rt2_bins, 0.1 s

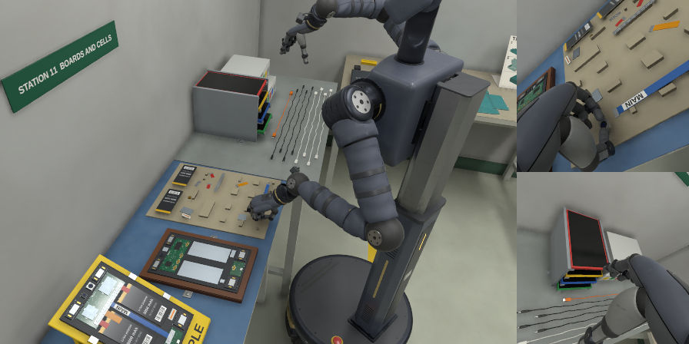R 504 -38 428, 0 0 -100, 100 0 0, 96, tips 15 -12 123, 21 106 124, 4 106 125, -13 107 122, -28 104 102. L 252 333 11, 2 2 -100, -80 -59 -3, 4, tips 18 -33 106, 18 -60 108, 7 -44 65, -10 -41 57, -21 -40 52. Base. Camera -428 1020 957, 57 -55 -61, -67 -74 5

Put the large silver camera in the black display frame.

0 128 128 128 128 128 128 0 128 128 128 128 128 128 128 128 128 128 128 128 128 128 128 128 128 128 128 128 128 255 128 128 128 128 128 128 128 127 127 127 127 127 128 128 128 128 128 128
